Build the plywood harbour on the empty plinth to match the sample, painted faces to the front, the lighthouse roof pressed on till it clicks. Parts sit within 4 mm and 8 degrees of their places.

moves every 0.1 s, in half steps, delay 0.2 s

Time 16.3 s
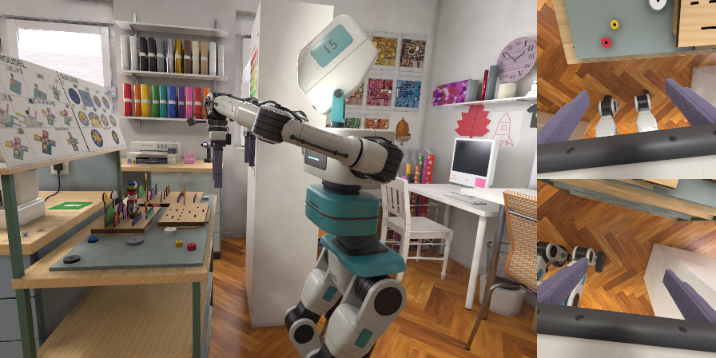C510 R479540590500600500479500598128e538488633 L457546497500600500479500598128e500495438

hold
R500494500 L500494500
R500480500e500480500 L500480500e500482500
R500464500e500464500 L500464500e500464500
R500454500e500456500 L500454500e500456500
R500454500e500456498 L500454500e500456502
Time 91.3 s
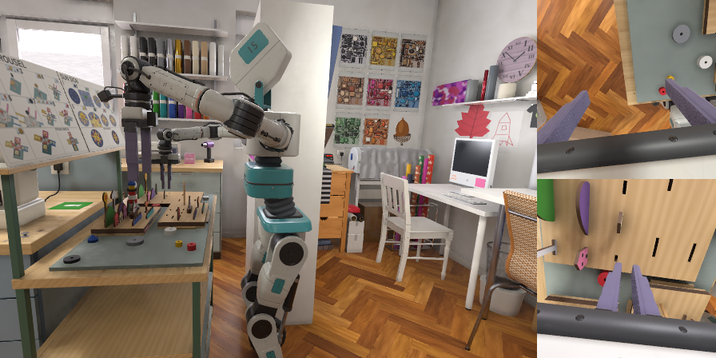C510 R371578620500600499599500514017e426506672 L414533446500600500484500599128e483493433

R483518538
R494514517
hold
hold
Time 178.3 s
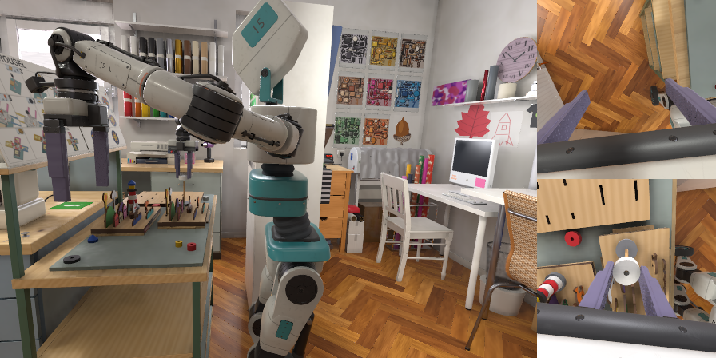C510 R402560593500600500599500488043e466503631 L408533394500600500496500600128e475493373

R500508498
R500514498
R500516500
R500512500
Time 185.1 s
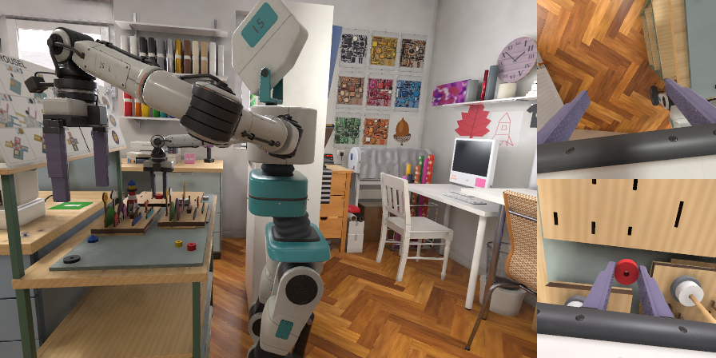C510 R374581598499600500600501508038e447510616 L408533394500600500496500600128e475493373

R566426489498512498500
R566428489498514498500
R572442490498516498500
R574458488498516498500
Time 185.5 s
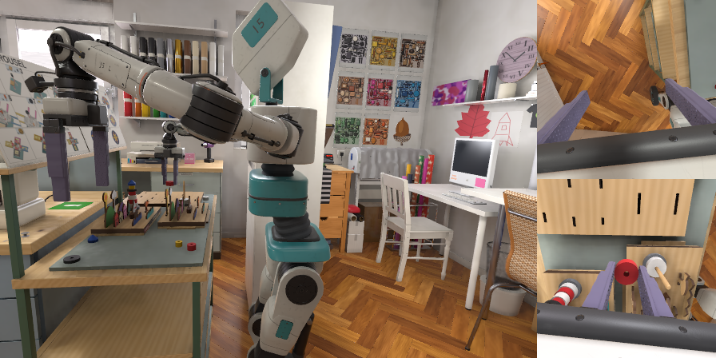C510 R388564596499600500600501497038e458504625 L408533394500600500496500600128e475493373

R560484490498512498500
R539502493498508498500
R519508497
hold
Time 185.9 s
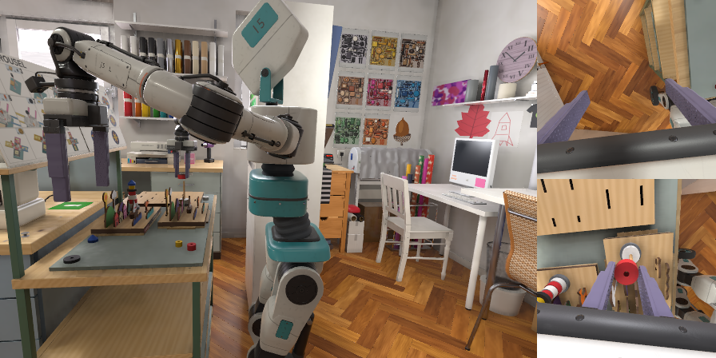C510 R401559594499600500599501488038e466503631 L408533394500600500496500600128e475493373

R500500500500500498500
hold
hold
R500508500
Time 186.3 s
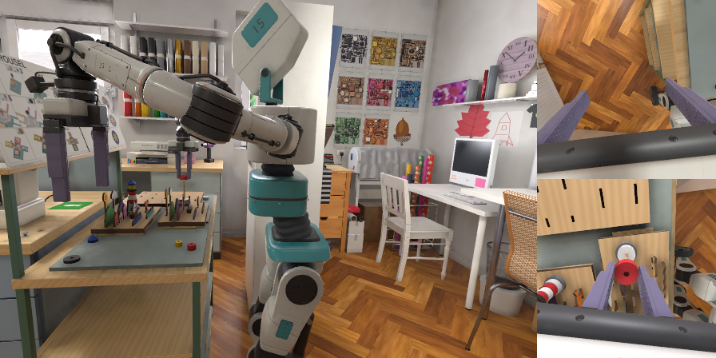C510 R402560594500600500599500488038e466503631 L408533394500600500496500600128e475493373

R500514500
R500516500
R500512500
R500506500
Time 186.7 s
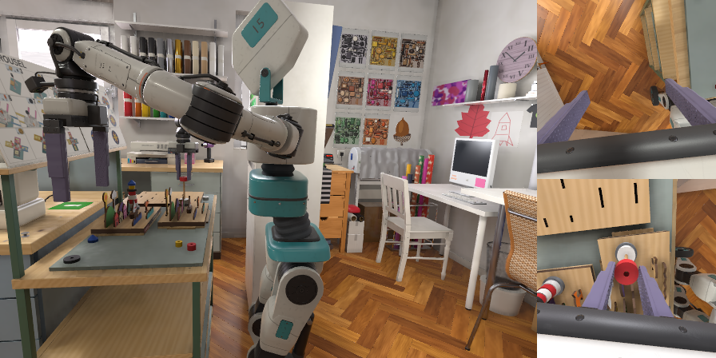C510 R402562593500600500599500488038e466504631 L408533394500600500496500600128e475493373

hold
hold
R500516500
R500534500
R500552500
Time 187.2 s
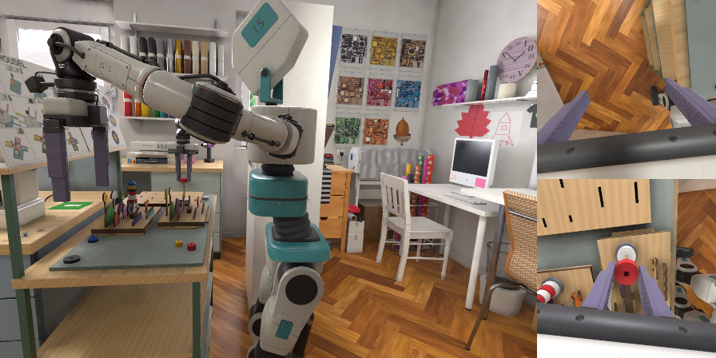C510 R402563593500600500599500488038e466504631 L408533394500600500496500600128e475493373

R500566500
R500568500
R500558500500500502500
R500540500
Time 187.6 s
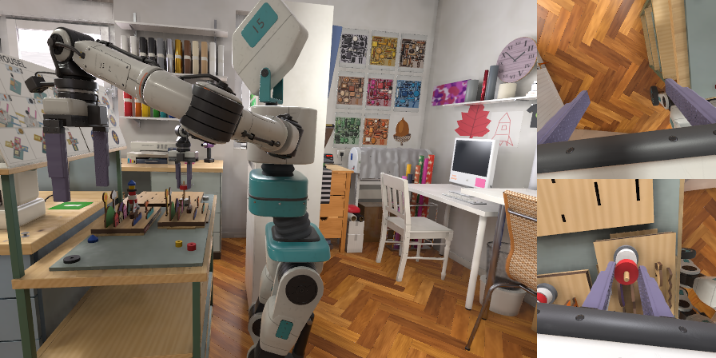C510 R402576594501600500599499488038e467508631 L408533394500600500496500600128e475493373

R500524500500500500510
R500510500
hold
R500500500
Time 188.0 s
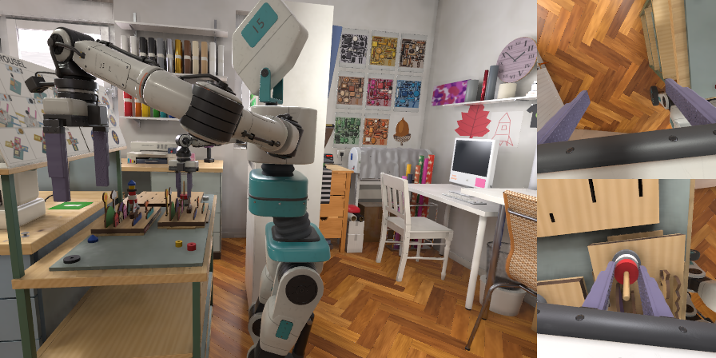C510 R402584593500600500599500488038e467510631 L408533394500600500496500600128e475493373

hold
hold
R500498500
R500490500
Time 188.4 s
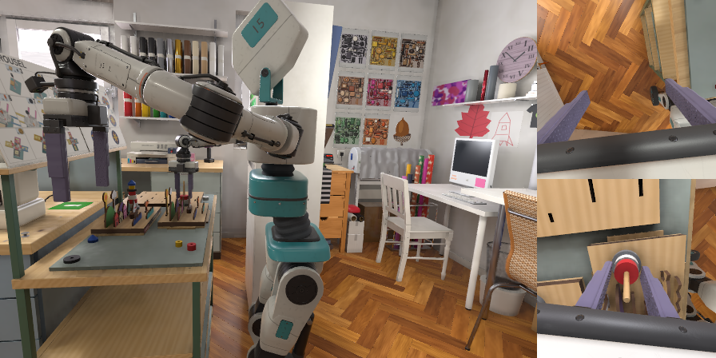C510 R402584593500600500599500488048e467510631 L408533394500600500496500600128e475493373

R500482500
R500478500
R500476502500502500500
R501468508500506500500
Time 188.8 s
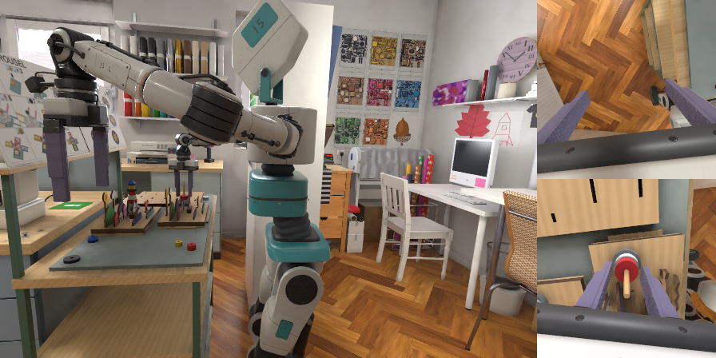C510 R402580593500600500599500488048e467509631 L408533394500600500496500600128e475493373

R506464517500512500500
R510476532500522498500
R514492546500530498500
R515504553500534498500
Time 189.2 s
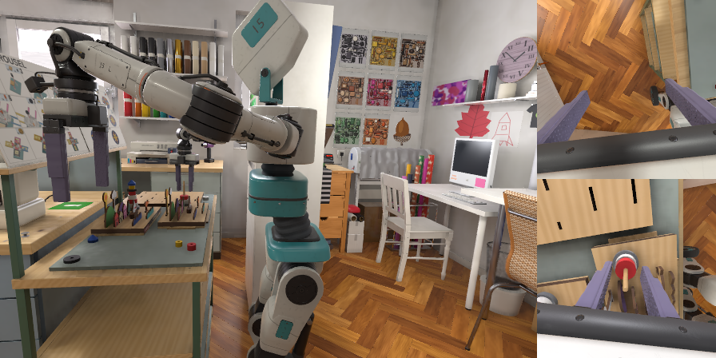C510 R403574597500600500598500478048e469507632 L408533394500600500496500600128e475493373

R515512553500536498500
R513514552502536498500
R515516553503536496500
R515516553503536496500
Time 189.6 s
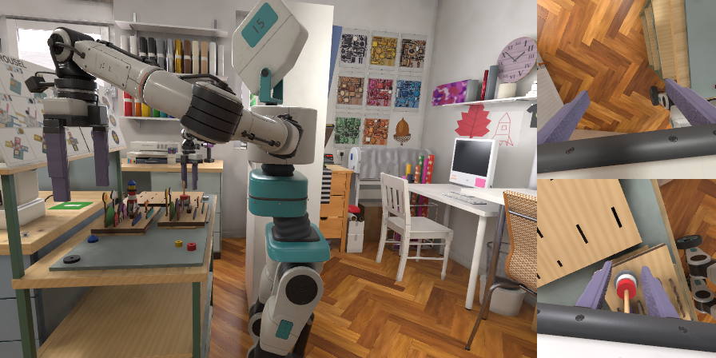C510 R406576609502600500588499453048e475507635 L408533394500600500496500600128e475493373

R515516553502536498500
R515516553502534498500
R515516553502534498500
R515516553502536498500
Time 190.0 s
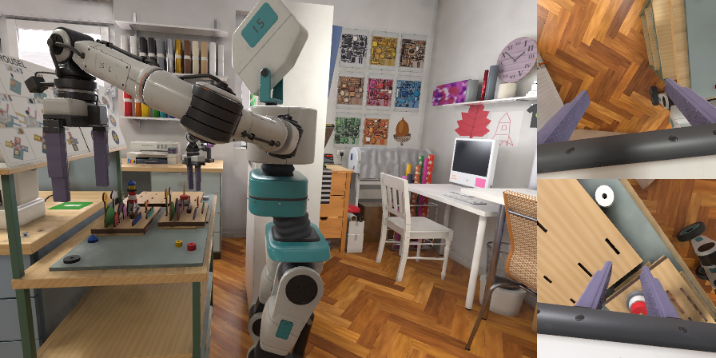C510 R410579621504600500572497431048e480507637 L408533394500600500496500600128e475493373

R515516553502536498500
R515516553502534498500
R515516553502534498500
R513516552504536499500
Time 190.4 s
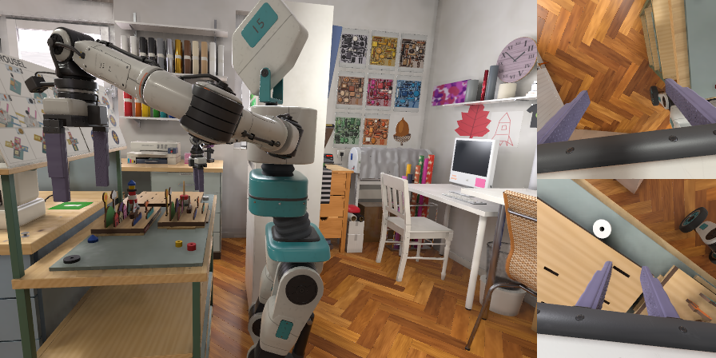C510 R413583632506600500551497414048e483507638 L408533394500600500496500600128e475493373

R515516553504536499500
R515518551502534498500
R514520546502532498500
R509526534504522499500
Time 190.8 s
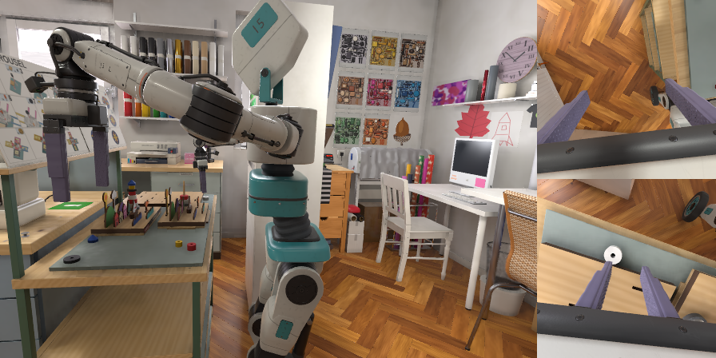C510 R416587644507600500525499403048e485507638 L408533394500600500496500600128e475493373

R505530521502512500500
R501520510502506500500
R500506502
hold
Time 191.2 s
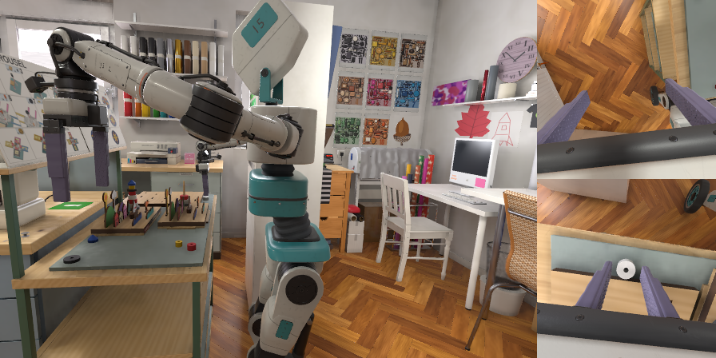C510 R418592649508600501514500401048e485508638 L408533394500600500496500600128e475493373

hold
R500512500
R500524498
R502528498
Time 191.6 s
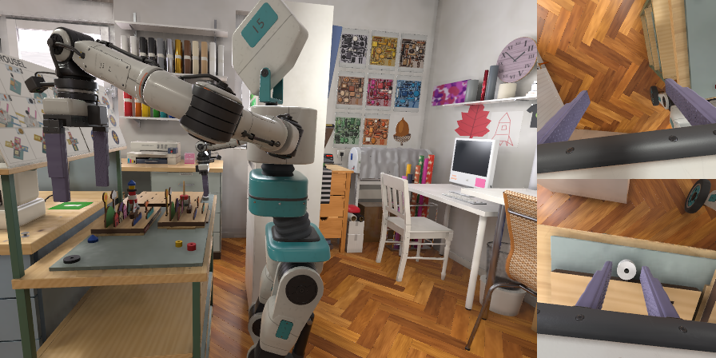C510 R417593649508600501514500401048e484509638 L408533394500600500496500600128e475493373

R502524498e498498500
R500514500e496494499
hold
hold
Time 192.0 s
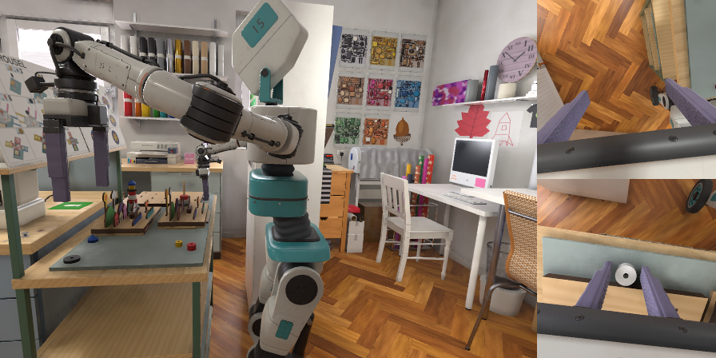C510 R418598649508600501514500401048e483509638 L408533394500600500496500600128e475493373

R502500500500500500460
R502500500500500500460
R500500500500500500460
hold
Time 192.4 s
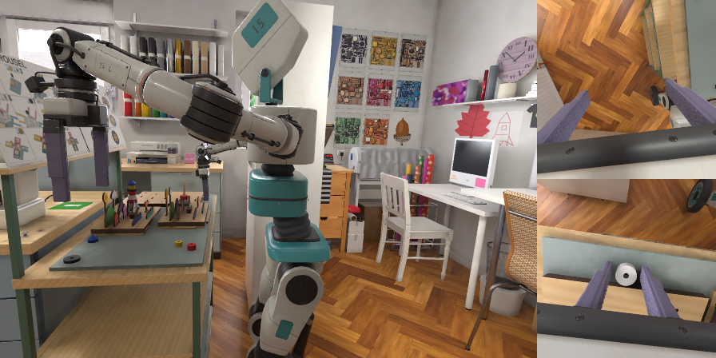C510 R418598649508600501514500401048e484509638 L408533394500600500496500600128e475493373

R500500500500500500460
R500500500500500500490
R500498500500500500490
R500486500500500500490
R500470500
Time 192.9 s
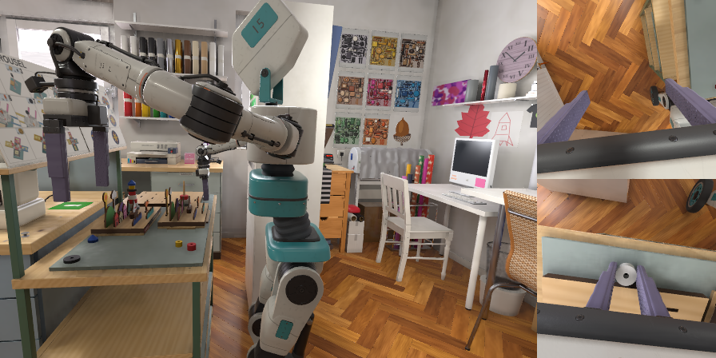C510 R418598649508600501514500401032e483509638 L408533394500600500496500600128e475493373

R498454498500498500500
R497442492498494500500
R492438471498484500500
R487440452500474500500
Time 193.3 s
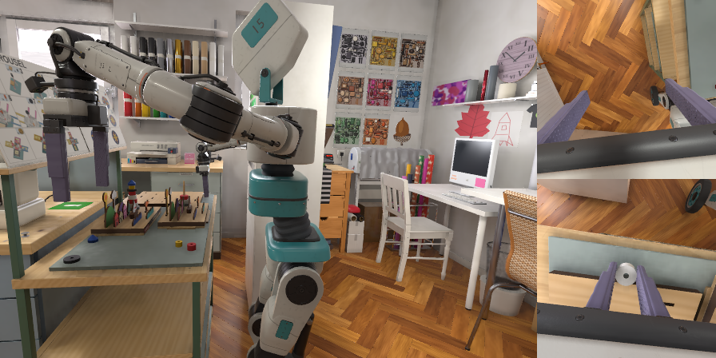C510 R417590648507600501515500401032e486507638 L408533394500600500496500600128e475493373

R484446441500468500500
R483452437500466500500
R483456437498466500500
R483456437498466500500
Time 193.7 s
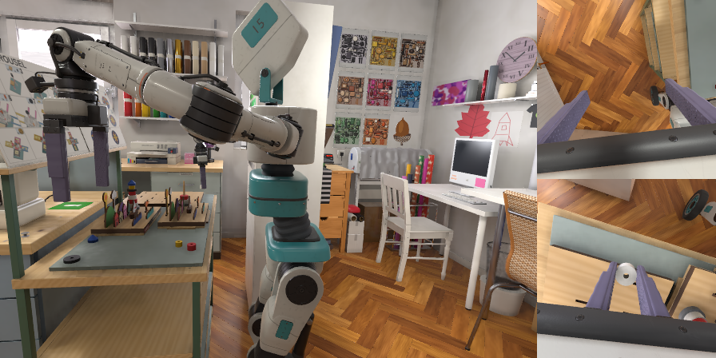C510 R415577638506600503534500406032e485505638 L408533394500600500496500600128e475493373

R483458437498466500500
R483456437500466500500
R482456439500466500500
R482456439500464500500
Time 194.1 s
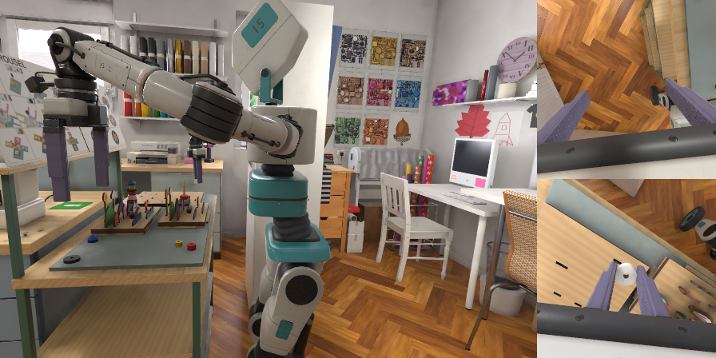C510 R411568624505600504558500418032e480505637 L408533394500600500496500600128e475493373

R483456437500464498500
R483458437500466498500
R483468437500466498500e462484481
R482480439500466500500e466486483
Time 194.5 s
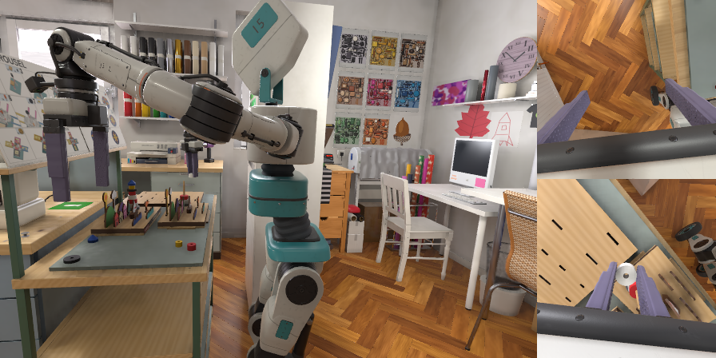C510 R407558610504600506578500437032e471503633 L408533394500600500496500600128e475493373

R484496443500468500500
R487512450500472500500
R492526471498484500500
R497534490
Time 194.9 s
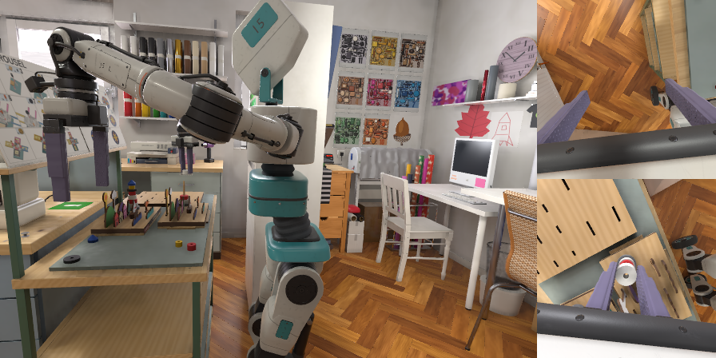C510 R403555597503600507591500458032e464501630 L408533394500600500496500600128e475493373

R498524500
hold
R500500500
hold
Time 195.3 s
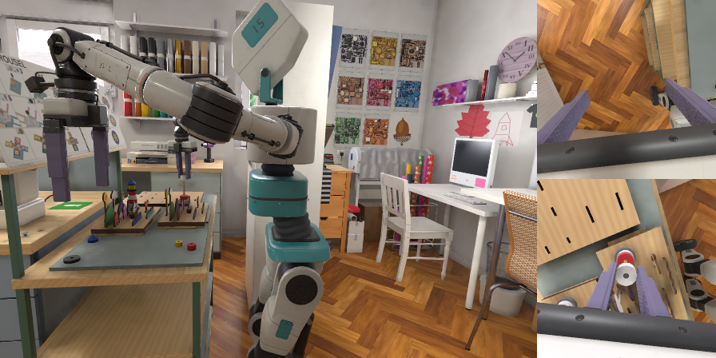C510 R402560595503600507593500462032e464503629 L408533394500600500496500600128e475493373

hold
R500506500
R500512500502500500500
R500514500
R500512498
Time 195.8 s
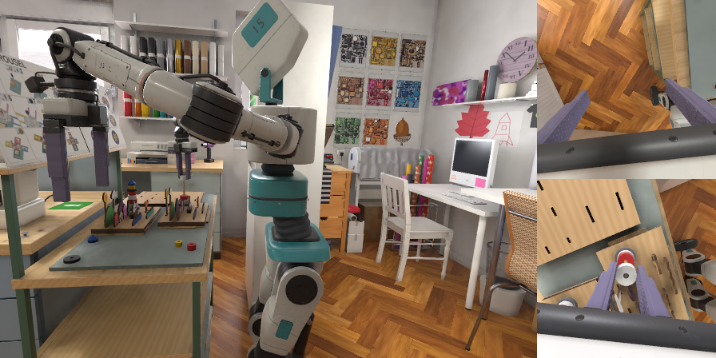C510 R402561595503600507593500462032e464503629 L408533394500600500496500600128e475493373

hold
R500502500
hold
hold
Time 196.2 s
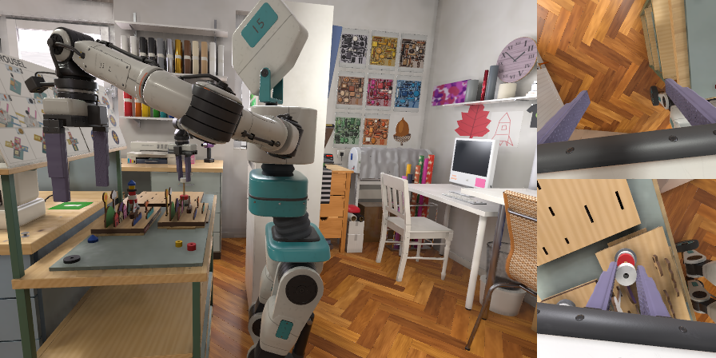C510 R402563594503600508593500462032e464504629 L408533394500600500496500600128e475493373

R500520500
R500542500
R500560500
R500566500
R500552500
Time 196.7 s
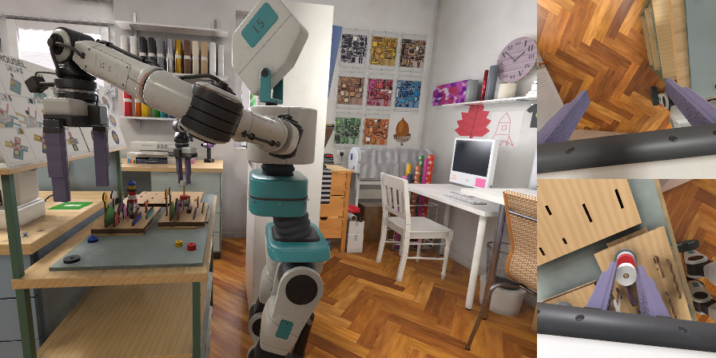C510 R402569594503600508593500462032e464506629 L408533394500600500496500600128e475493373

R500532500500500500511
R500514500
R500504500
hold
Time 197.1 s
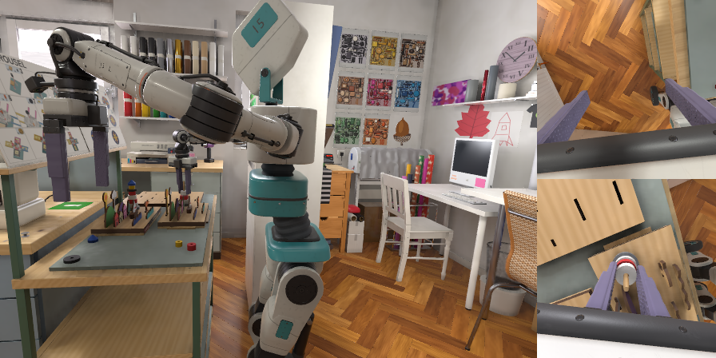C510 R402579595503600508593500462032e464509629 L408533394500600500496500600128e475493373

hold
hold
hold
hold
